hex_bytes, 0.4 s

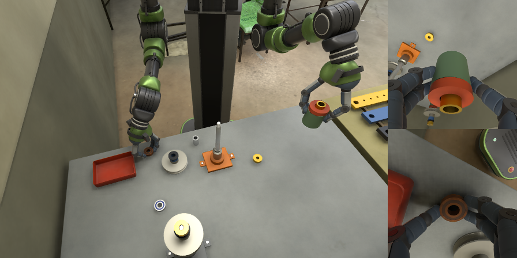R -224 756 494, 5 100 -4, 68 0 73, 29, tips 0 -23 145, 12 24 146, -12 22 147. L 318 494 435, -26 93 -28, 74 0 -68, 40, tips 0 29 145, 12 -29 146, -12 -28 146. Base. Camera 776, -4 78 62, 100 6 0

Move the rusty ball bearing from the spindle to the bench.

7FF7FB80E800800800E338007AC82280084B81780084B80E800800800800800800CD2800800800800800800800800800800800800
